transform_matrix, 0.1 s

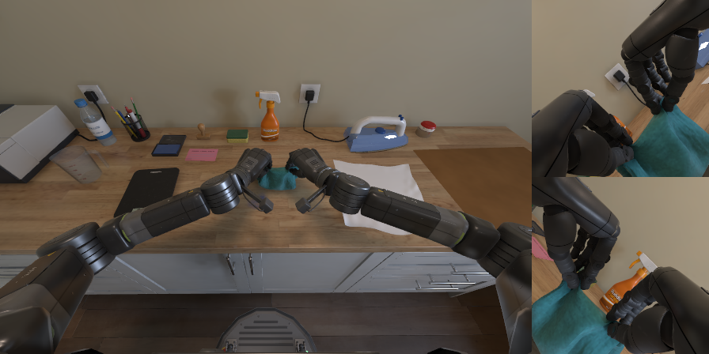R 510 -82 1034, 56 24 -80, 68 42 60, 0, tips 15 41 125, 23 53 127, 4 55 125, -12 47 122, -27 49 109. L 510 -4 1034, 55 -24 -80, -68 42 -60, 0, tips 15 -41 125, 20 -54 127, 4 -51 125, -13 -47 121, -28 -49 109. Base. Head 0 48. Camera 71 -1 1480, 67 0 -74, 0 -100 0
right matrix: -0.479 0.680 0.555 0.510 0.875 0.423 0.237 -0.082 -0.074 0.599 -0.797 1.034; gripper: 0.000; thumb: 0.015 0.041 0.125; index: 0.023 0.053 0.127; middle: 0.004 0.055 0.125; ring: -0.012 0.047 0.122; little: -0.027 0.049 0.109
left matrix: -0.479 -0.680 0.555 0.510 -0.875 0.422 -0.238 -0.004 -0.072 -0.599 -0.797 1.034; gripper: 0.000; thumb: 0.015 -0.041 0.125; index: 0.020 -0.054 0.127; middle: 0.004 -0.051 0.125; ring: -0.013 -0.047 0.121; little: -0.028 -0.049 0.109
base: 0.000 0.000 0.000
head: -0.001 0.836

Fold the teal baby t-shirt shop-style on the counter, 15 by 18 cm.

right matrix: -0.480 0.680 0.555 0.507 0.874 0.423 0.237 -0.081 -0.074 0.599 -0.797 1.030; thumb: 0.018 0.064 0.115; index: 0.020 0.038 0.120; middle: 0.004 0.050 0.123; ring: -0.012 0.047 0.121; little: -0.028 0.050 0.109
left matrix: -0.480 -0.680 0.554 0.508 -0.874 0.423 -0.238 -0.004 -0.073 -0.598 -0.798 1.029; thumb: 0.018 -0.064 0.115; index: 0.020 -0.038 0.120; middle: 0.004 -0.046 0.123
head: -0.004 0.834
